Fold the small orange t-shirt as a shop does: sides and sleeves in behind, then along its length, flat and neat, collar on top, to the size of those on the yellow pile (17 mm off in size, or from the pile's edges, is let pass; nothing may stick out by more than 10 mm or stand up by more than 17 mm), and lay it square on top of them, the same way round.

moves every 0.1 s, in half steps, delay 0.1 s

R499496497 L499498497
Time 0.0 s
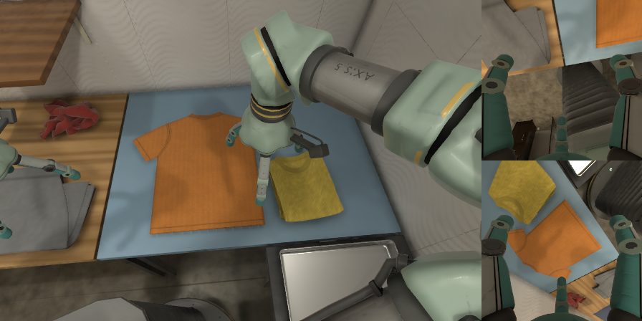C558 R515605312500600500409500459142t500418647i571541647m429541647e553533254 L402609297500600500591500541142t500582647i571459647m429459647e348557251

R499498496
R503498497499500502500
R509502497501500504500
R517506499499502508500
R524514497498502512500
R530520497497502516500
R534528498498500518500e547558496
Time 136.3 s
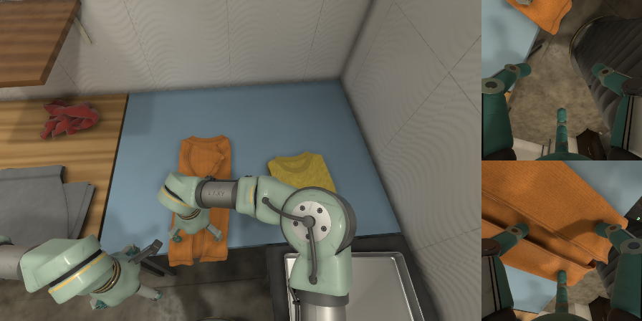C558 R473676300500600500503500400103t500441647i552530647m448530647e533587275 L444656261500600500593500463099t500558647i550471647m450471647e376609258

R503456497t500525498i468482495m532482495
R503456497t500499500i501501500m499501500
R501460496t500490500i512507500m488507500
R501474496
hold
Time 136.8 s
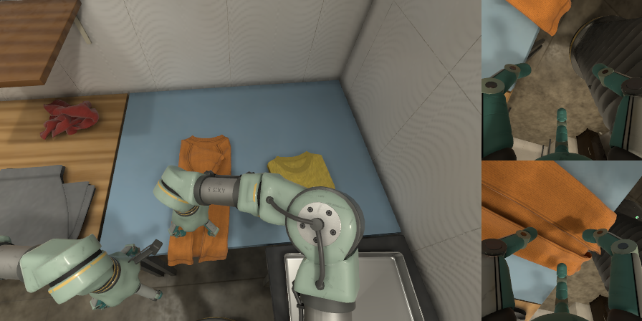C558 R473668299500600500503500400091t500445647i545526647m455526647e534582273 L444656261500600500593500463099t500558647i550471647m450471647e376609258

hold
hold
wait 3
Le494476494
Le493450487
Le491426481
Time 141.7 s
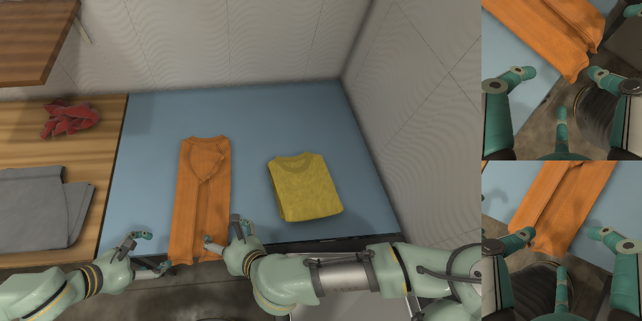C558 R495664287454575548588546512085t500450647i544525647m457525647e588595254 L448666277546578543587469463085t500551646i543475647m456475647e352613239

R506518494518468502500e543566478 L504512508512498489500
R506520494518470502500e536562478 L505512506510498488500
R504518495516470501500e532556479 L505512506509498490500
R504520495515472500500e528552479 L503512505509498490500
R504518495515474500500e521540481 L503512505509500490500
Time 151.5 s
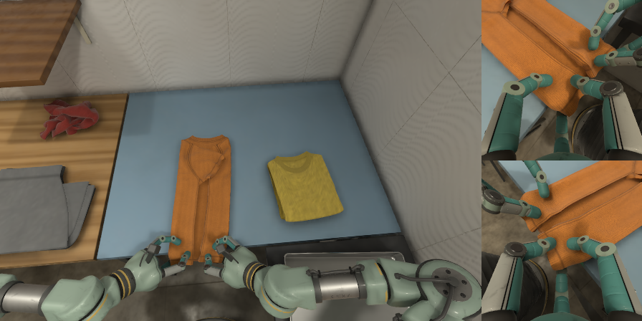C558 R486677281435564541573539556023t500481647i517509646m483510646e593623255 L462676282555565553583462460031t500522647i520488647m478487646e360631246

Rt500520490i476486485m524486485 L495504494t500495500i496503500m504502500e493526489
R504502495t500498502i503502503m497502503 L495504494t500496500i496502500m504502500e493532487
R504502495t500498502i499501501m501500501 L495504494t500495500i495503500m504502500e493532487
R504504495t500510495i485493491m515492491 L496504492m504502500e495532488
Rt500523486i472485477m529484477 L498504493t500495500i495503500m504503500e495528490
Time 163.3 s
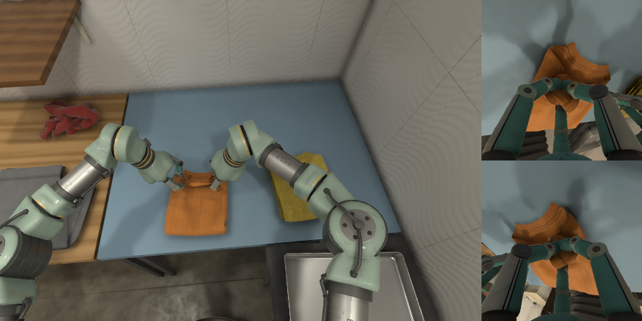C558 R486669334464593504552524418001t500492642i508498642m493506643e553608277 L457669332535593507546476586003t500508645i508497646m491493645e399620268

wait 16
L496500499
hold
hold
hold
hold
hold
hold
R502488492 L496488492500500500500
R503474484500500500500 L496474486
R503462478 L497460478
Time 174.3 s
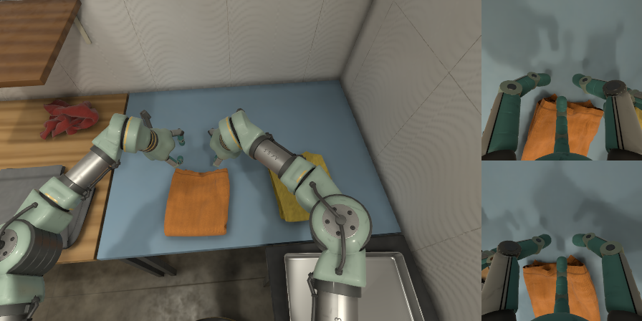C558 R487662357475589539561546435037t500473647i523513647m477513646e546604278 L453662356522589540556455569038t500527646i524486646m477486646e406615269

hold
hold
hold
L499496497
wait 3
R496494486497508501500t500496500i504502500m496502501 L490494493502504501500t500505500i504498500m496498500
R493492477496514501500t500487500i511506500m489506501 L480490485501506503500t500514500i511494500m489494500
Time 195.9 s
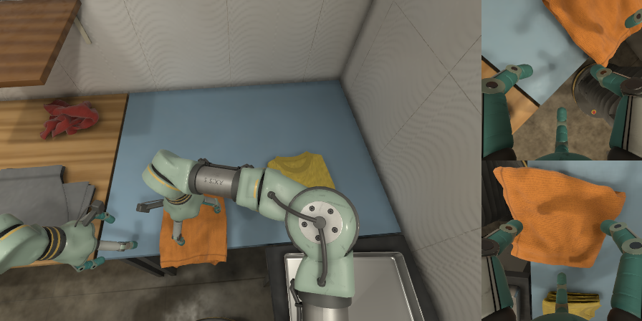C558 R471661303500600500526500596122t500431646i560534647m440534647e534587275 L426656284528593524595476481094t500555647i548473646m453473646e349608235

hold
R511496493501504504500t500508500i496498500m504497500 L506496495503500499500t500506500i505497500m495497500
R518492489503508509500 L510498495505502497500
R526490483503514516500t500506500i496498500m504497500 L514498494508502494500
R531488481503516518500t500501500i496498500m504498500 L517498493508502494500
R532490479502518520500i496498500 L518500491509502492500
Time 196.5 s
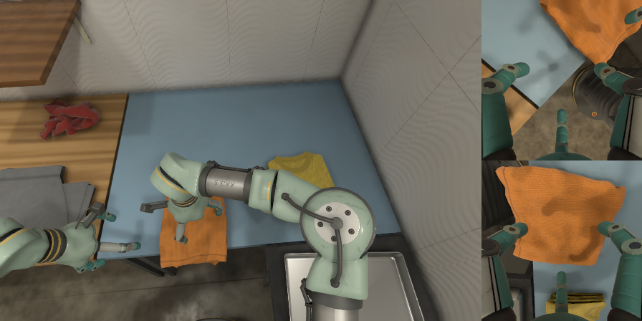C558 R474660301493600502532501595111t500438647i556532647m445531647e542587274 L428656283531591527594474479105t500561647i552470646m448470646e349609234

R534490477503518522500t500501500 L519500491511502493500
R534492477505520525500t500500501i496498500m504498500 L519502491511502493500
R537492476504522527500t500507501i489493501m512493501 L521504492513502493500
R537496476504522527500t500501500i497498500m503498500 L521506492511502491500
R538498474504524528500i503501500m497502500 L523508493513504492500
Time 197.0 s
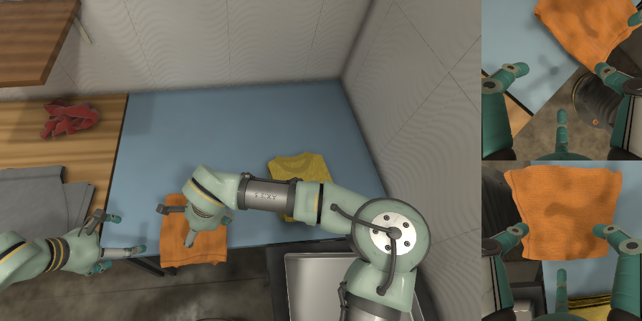C558 R480659297477597506545505589095t500442647i547527647m453527647e559590271 L432656282536587533593471476105t500561647i552470646m448470646e347612233

R537500476504524528500 L523510493514504490500
R537504476504524528500 L525510493514504490500
R534506477505524529500 L525512493514502490500
R533510477505526529500 L525514493514502490500
R531512476505526529500 L525518495513504492500
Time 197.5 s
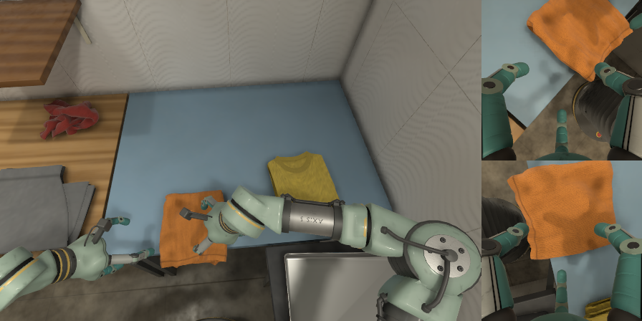C558 R487660293460590515558513580105t500439647i553530647m447530647e577598264 L437659281542581540590467471105t500561647i553470646m448470646e347617233

R528512477504526528500e567540460 L525518495514504490500
R526516479504524528500 L524520497513504492500
R524518483504524528500 L525520495514502490500
R522522484504524528500 L522522497511502491500
R519522485504522527500 L522522497511502491500
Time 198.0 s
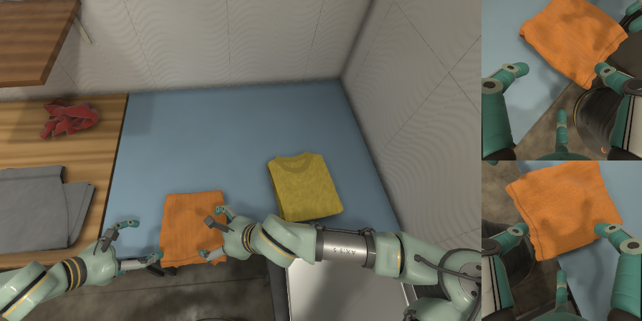C558 R492663289446580526568523569105t500439647i553530647m447530647e591607255 L442663281549574547587465466105t500561647i553470646m448470646e347624232

R516522484504522527500 L521522498511502491500
R513522485505520525500 L521520500511504491500
R512522487503518522500 L519520500511504493500
R510522488504516520500 L517520499511502493500
R509522490503516518500 L515518499508502494500
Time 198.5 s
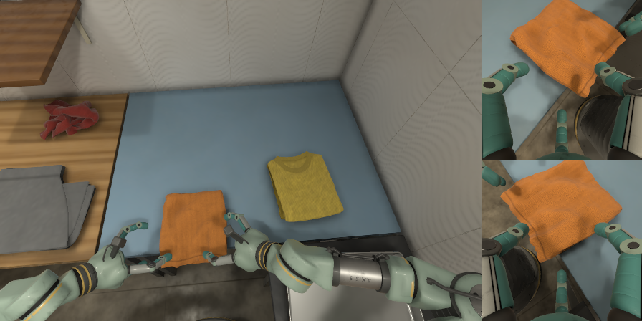C558 R495668287438569536572534560105t500439647i553530647m447530647e599618248 L446668282553568551584463461105t500561647i553470646m448470646e347631232

R507520492503514516500 L513516498508502494500
hold
L504504499
hold
hold
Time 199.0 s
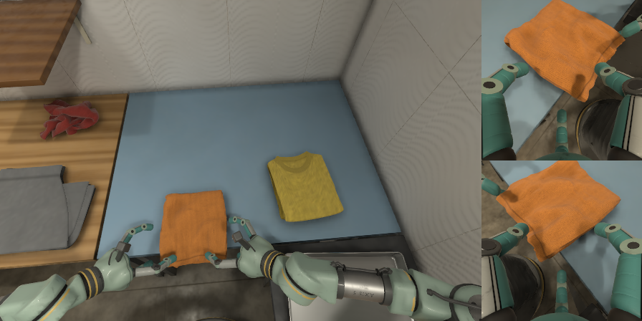C558 R496670287435565541573538556105t500439647i553530647m447530647e601623245 L448670282556564553583462459105t500561647i553470646m448470646e348635232

hold
hold
hold
R499498497
R496498499 L497498497
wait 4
R499500497499498502500t500503500i498499500m502499500 L500498500
R497504497501496503500t500508500i492496500m508496500
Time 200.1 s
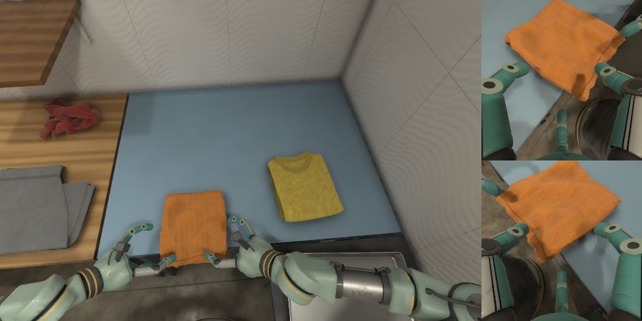C558 R495671287435565541573538556105t500439647i553530647m447530647e601623246 L448670282556564553583462459105t500561647i553470646m448470646e347635232

R496508499501492503500t500503500i498499500m502499500
R494508500502490501500t500506500i493496500m507496500
R491506501500490500500t500497500i502502500m498501500
R487506500502488501500
R486506498501488503500i504502500m496502500
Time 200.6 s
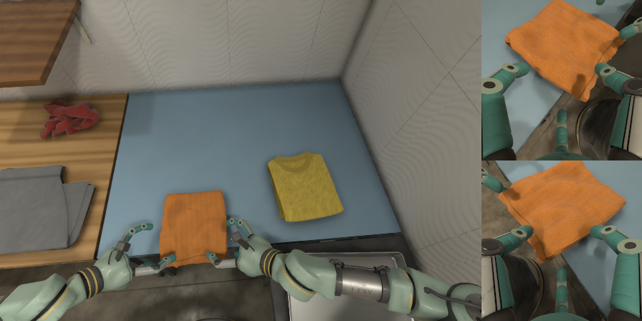C558 R494672287432564537570539560094t500444647i548528647m452528647e600624246 L448670282556564553583462459105t500561647i553470646m448470646e348635232

R485506500501486503500
R486506498499486502500
R484504499499484502500
R484502497501484503500
R482500496501484503500
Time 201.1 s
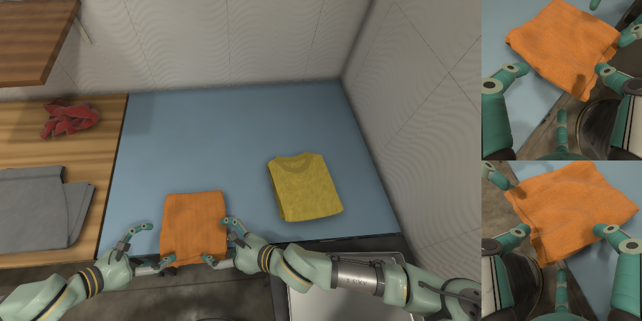C558 R491674287428563530563540567100t500442647i550529647m450529647e599623248 L448670282556564553583462459105t500561647i553470646m448470646e348635232

R482500496502486501500e484490518
R480500496502490501500e486490519
R480500498
R480500498500498500500t500503500i498499500m502499500 Lt500499500i499500500m501500500
R482498496t500506500i495498500m505497500 L501500496500502500500
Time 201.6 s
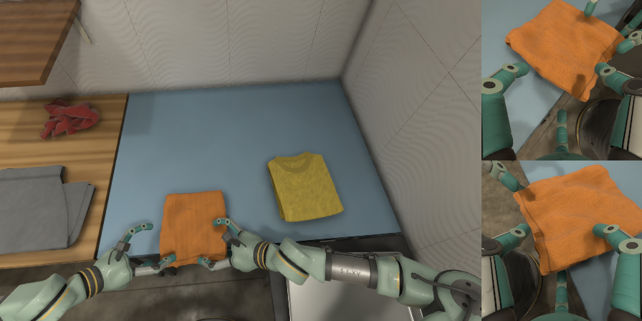C558 R487675286425562525557539572100t500442647i550529647m450529647e596622251 L448670282556564553583462459105t500561647i552470646m448470646e348635232

R483498495t500505500i498499500m502499500 L503502497500504500500t500499500
R487498494t500504500i495497500m505497500 L507506498500506500500
R487496494t500512499i484491499m516491499 L508506501501508498500
R489494494t500501500i496498500m504498500 L512504502501510498500
R491494495t500502500i498499500m502499500 L512504502501510498500
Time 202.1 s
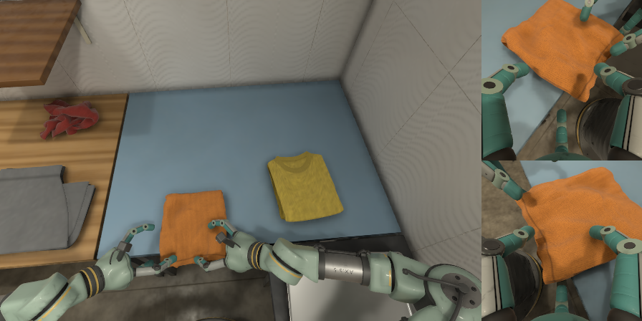C558 R484674286425562525557539572077t500453646i540523647m460523647e594623253 L449671282558564551581462456104t500560647i552470646m448470646e348636232

R495492496t500499500 L513504500503510499500
R497492495t500504500i498499500m502499500 L513504500503510499500
R497492495t500505499i493496499m507496499 L515504500503512499500
R499492496t500503500i497498500m503498500 L514504502501514498500
Rt500505499i494496499m506496499 L516504503501514498500
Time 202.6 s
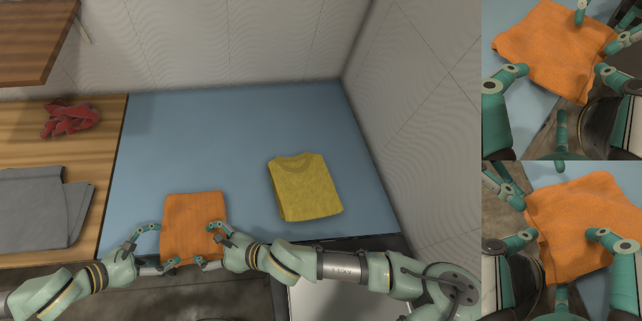C558 R483673285425562525557539572071t500455646i537522646m463522646e594623254 L452673282562563547577461450104t500560647i552470646m448470646e349636233

R501494496t500514498i485491496m515491496 L516502503501514498500
R504498495t500505500i498499500m503499500 L516502501501514498500
R504500495t500507499i491495498m509495498 L516500501503514499500
R506502495t500499501i504502502m497502502 L519500500503512499500e508494513
R503504497t500502501i500500501m500500501 L518500502
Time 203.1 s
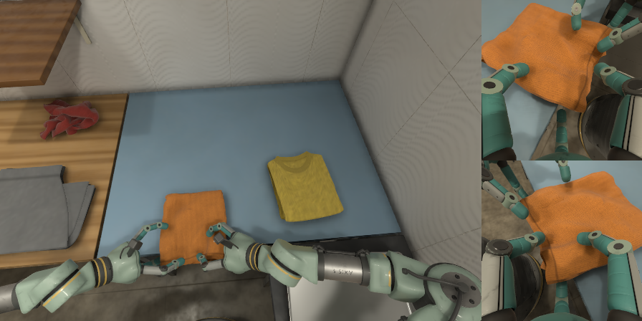C558 R484673285425562525557539572051t500465645i528516645m472516645e594623253 L455674283567562541571461442104t500560647i552470646m448470646e350636234

R505504497t500501501i499500501m501499501 L521500500500504500500
R503506497t500508498i489494497m510494497 L519500500
R506504495t500502500i499500500m500499500 L519498500
R504504495t500510498i489494497m511494497 L519498500t500497500i497502500m502502500
R503502497t500499502i503502502m497502502 L516498501t500495500i493505500m507505500
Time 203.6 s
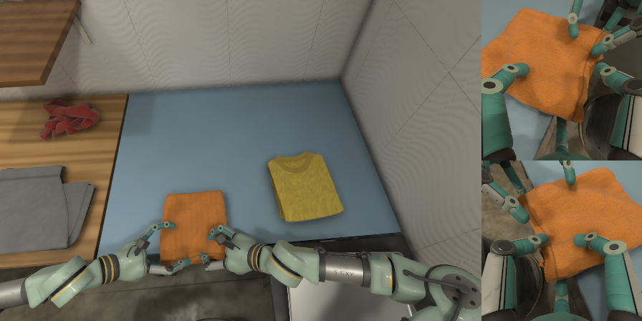C558 R484674285425562525557539572042t500469645i524514645m475514645e595623252 L459674284568562539570461440104t500560647i552470646m448470646e353636238

Rt500504499i494496499m506497499 L515498499t500498500i497502500m503502500
Rt500496501i506503502m495503502 L513496498t500497500i497502500m503501500
Ri504502501 L511496497i497502500m503501500
Rt500497501 L508494496
L506494495t500497500i495503500m504503500
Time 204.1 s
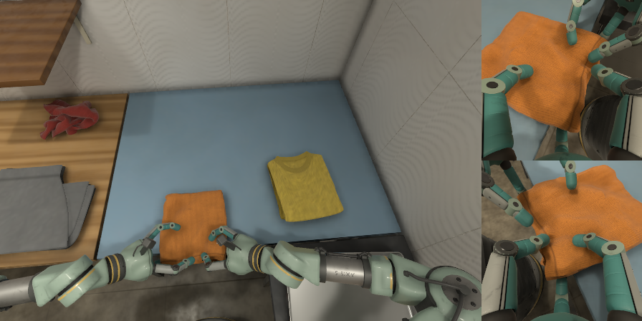C558 R485675284425562525557539572043t500470646i525515646m475515646e595624252 L462674284568562539570461440091t500555647i546474646m454473646e355637240

L504492495t500497500m503502500
L504492495t500496500i495502500m504503500
L503492497t500495500i497502500m504502500
L501492496t500495500i496502500m504503500
Lt500495500i496502500m504502500
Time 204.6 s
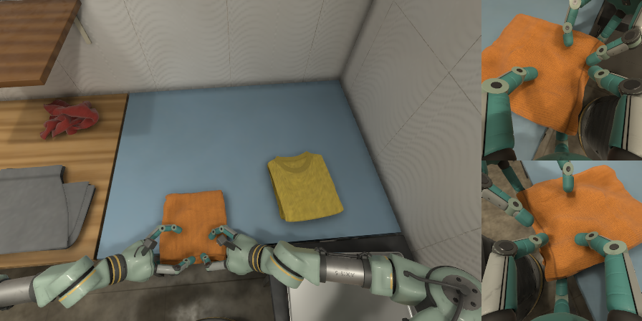C558 R485675285425562525557539572045t500469646i526515646m474515646e595624252 L463673283568562539570461440080t500549647i540477646m459476646e355637241

L497494495t500495500m503502500
Lt500497500i496502500m504502500
Lt500491499i488507498m512507498
Lt500497500i496502500m504502500
Lt500500501i503499500m498499500
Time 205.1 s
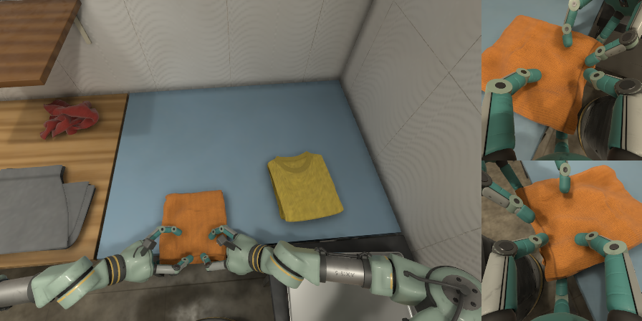C558 R485675285425562525557539572045t500469646i526515646m474515646e595624252 L462672283568562539570461440061t500541646i532481646m467481646e355636240

Lt500503500
Lt500502500
hold
hold
R499498497500504500500 L497500497500496500500t500497500i497501500m503501500
R499496497500508500500 L495502496500492500500t500496500i495503500m505503500
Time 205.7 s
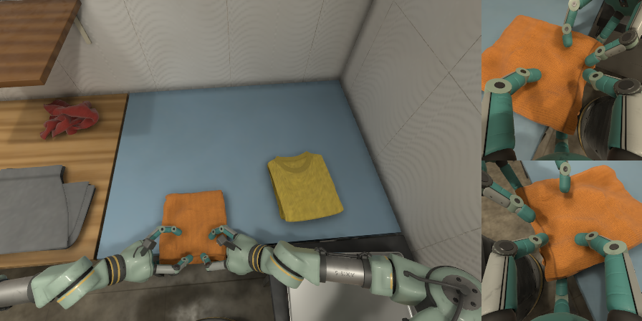C558 R485675285425562525557539572045t500469646i526515646m474515646e595624252 L462672283568562539570461440069t500543647i537479646m463479646e355636240

R499496496500510500500 L495502496500490500500t500485497i482510496m518510496
R501496498500512500500 L495502496500488500500t500495500i496502500m504502500
R501498498500512500500 L495502496501488498500
R501498498500512500500 L495502496500488500500t500496500i496502500m504503500
R501498498500512500500 L495502496500488500500t500498501i499501501m501501501
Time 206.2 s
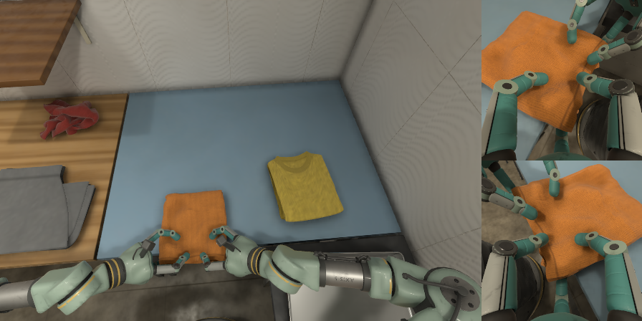C558 R485675285427562530562539568045t500469646i526515646m474515646e595627252 L461673283565562544574460445052t500535646i529483646m471483646e355639239

R499496497500512500500t500503500i498499500m502499500 L495502496502488501500t500495499i493504499m506504499
R501498498t500504499i494497498m506496498 L495504494t500486495i483510493m517510493
R501500496t500502500i498499500m502498500 L495506494t500496501i497502501m503502501
R503504497t500504499i495497498m505497498 L495504494500498500500t500499502m500500502
R504504495t500512496i486492494m514492494 L495504494t500499500i498501500m502501500
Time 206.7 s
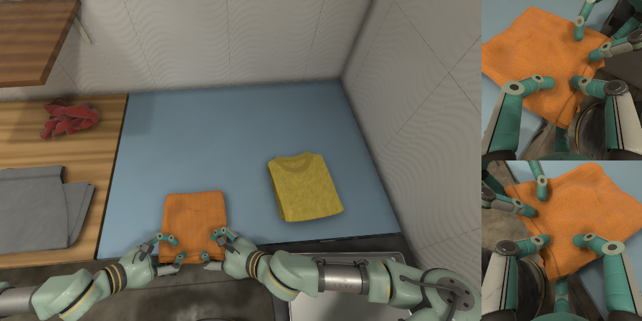C558 R485675285429562534566540564038t500472646i523514646m477513646e595628252 L460675282562562548577461450027t500524645i518490644m482490644e355641239

R506504495t500503501i498499501m503499501 L495504494t500484493i480511490m520511490
R506504495t500501502i501500503 L495504496t500480491i475514486m524514486
R506504495t500499503i502501504m498501504 L495504494t500477488i472516480m527516480
R504506495t500504500i498499501m502499501 L495504494t500481490i475513481m525513482
R503506497t500505500i496498500m504498500 L495506494i475511481m525513481
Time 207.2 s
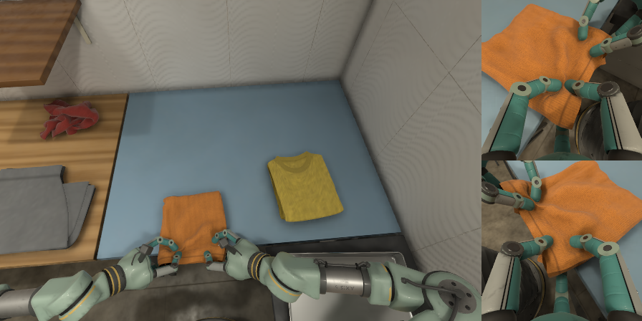C558 R486676284429562534566540564028t500478647i519511647m481511647e596629251 L459676282562562548577461450006t500512641i509498641m490496641e354642238

R503506497t500509497i489494495m511494495 L495506494t500482490i475512481m525513481
R503504497t500520490i476486485m524486485 L495506494i474512480m526514480
R504504495t500528482i466481472m534481472 L495506494t500481489
Rt500524485i470485477m528484477 L495504496
Rt500521487i473489480m525486480 Li473512479m527514479
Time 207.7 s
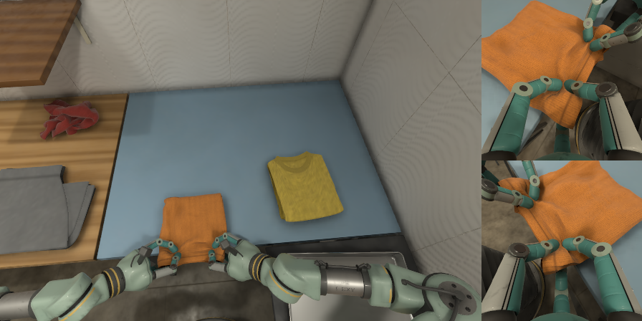C558 R487677284429561534566540564006t500488643i511502642m491505643e597630250 L459677281563561548577461450006t500512642i510498642m490496642e354643237

Rt500519488i475490482m524487481 Lt500480488
Rt500521487i473489480m526486479
Rt500523486i471488478m527485478 Lt500479487i472512478
R504502499t500523485i471488477m528485477 Lm528514477
hold
Rm528484476
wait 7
R503492499496504499500 L498492499496498501500
R502484501494506498500 L498484499494496500500
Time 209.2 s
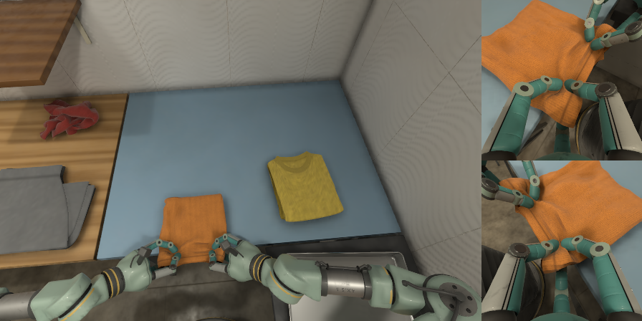C558 R487678284429561534565540564006t500488644i511501643m491505643e597630250 L459677281563561548577461450006t500512643i510499642m490496642e354643237

R501474503490508497500 L497474501490494499500
R501468504490508497500 L497468503490492499500
R501462504489510496500t500523485i471488477e491464514 L499462504488492498500
R501460504489510496500e491458514 L499460504488490498500
R501456503487512496500e491456514 L499456504485490500500
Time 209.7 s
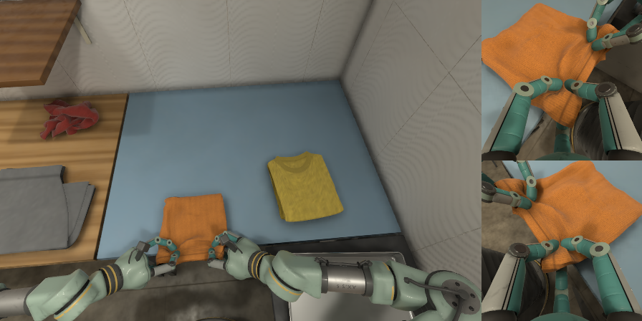C558 R487673285432564534569543558005t500488644i510501643m492505643e595625252 L459672282561564547579457456005t500512643i509499642m491496642e355638239

R501454503485512495500 L496454505485490500500
R501452504485512495500 L496452505484490499500
R501452504485512495500 L498450506484488497500e505454516
R501448504485514495500 L499448504484488497500e508458515
R501448504483514495500 L499446504484486497500e510458516
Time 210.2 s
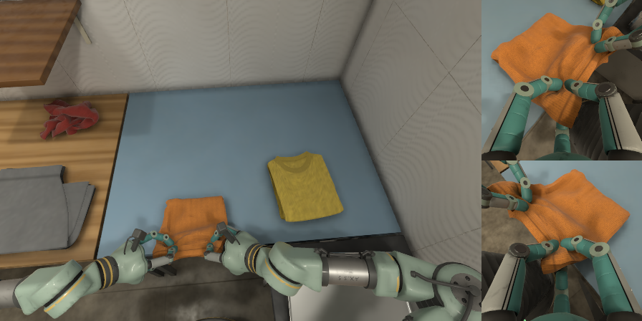C558 R487664286436570533575546548005t500488644i510501642m492505643e593617254 L459664283559568544581452467005t500512643i509499642m491496642e356630243

R501444504483516495500 L497446503482486498500e510458516
R501446504481514494500 L497446503482486498500
R501446503481516494500 L497446503480486498500
R501442503481516494500e482452511 L499440504480488498500
R501442503481516494500e482452511 L497442503480486498500
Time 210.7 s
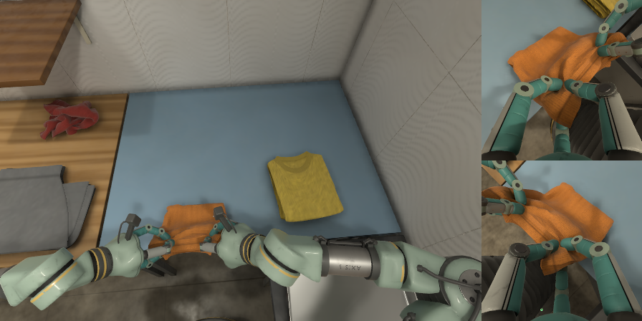C558 R487654287442576529581549534005t500488643i510501642m492505643e590609257 L458654284556572540583447481005t500512643i510499642m491496642e358622246

R499442502481516494500e480450510 L497442501482486498500
R501446503480516496500e481456507 L497446501482486498500
R499446502480516496500e479456506 L498444499480486498500
R501444503480516496500e479460506 L497444501480486498500
R502444501481516494500 L498444499480486496500
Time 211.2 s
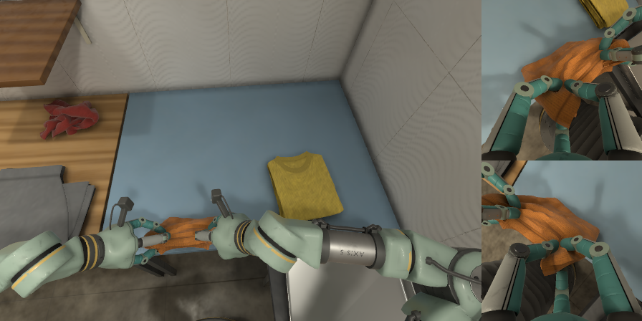C558 R487644287447581525585550518005t500488643i510500642m492505643e586599258 L458644285554577535583444497005t500512643i510499642m491496642e361614248

R500446500481514494500 L498446499482486496500
R501448498481514494500 L498448499482486496500
R500450500481514494500 L498448499482486498500
R501450498483516495500 L498450499482488498500
R503452499483514495500 L499452497482488498500
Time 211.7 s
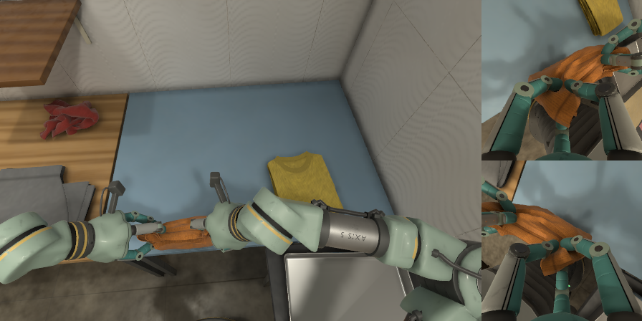C558 R487634288452586518588548503005t500489643i510500642m492505643e581592259 L458634285552580530581442512005t500512643i510499642m491496642e364607249

R501454498485514495500 L499454497482488498500
R503456499485514495500 L499456497484488499500
R501458498485514495500 L499456497484488497500
R501460498485512495500 L499458496486490498500
R501462496487512496500 L497460495486490498500
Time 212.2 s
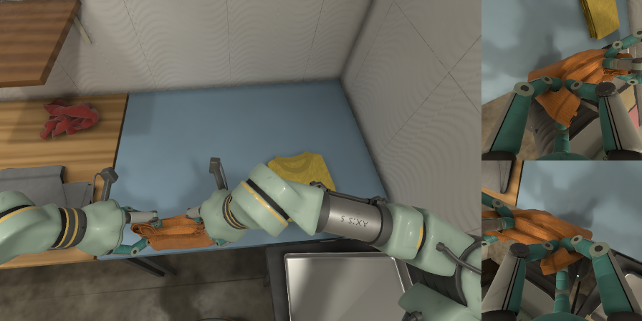C558 R487626288456589513589545489005t500489643i510500642m493506643e578586259 L459626285551582524578443525005t500512643i510499642m491496642e366602250

R501464496487510496500 L497464495488490498500
R502468494489510496500 L497466495488490498500
R501470496489508496500 L497470495490492499500
R503474497490508497500 L497472495490494499500
hold
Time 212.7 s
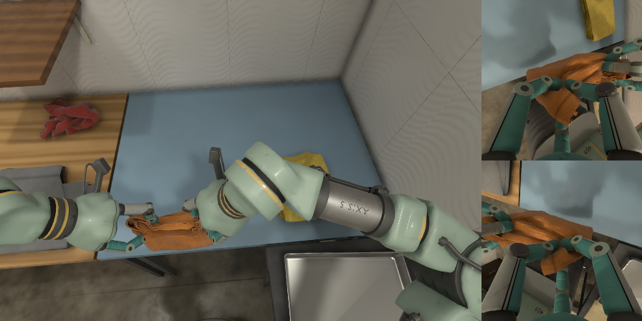C558 R487620287459591508589542480005t500489643i510500642m493506643e575582259 L458620284551583520576445535005t500512643i510499642m491496642e368598250

R503490497496504499500 L499486497
R501494496
hold
hold
hold
hold
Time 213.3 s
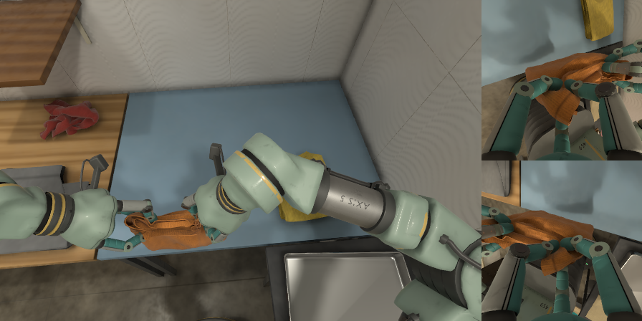C558 R487618287459591507588541477005t500489643i510500642m493506643e574582259 L459618284551584519575445537005t500512643i510499642m491495642e368597251

hold
B504501495
B514502484
B527504468
L498500506497498501500 B539506454
B546507446
B548507445
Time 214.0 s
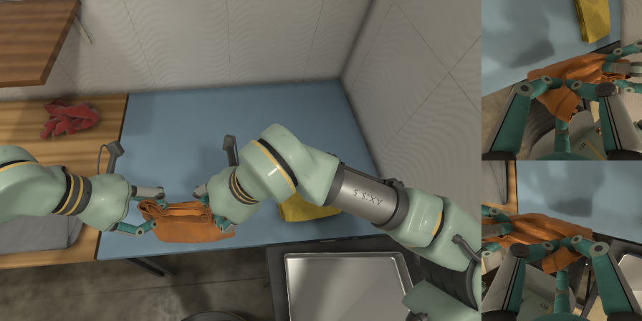C558 R494618296460591511586541469005t500489643i510500642m493506643e580582261 L466618296553584514578446530005t500512643i510499642m491496642e375597276

B543506450
B534505460
B520503475
hold
hold
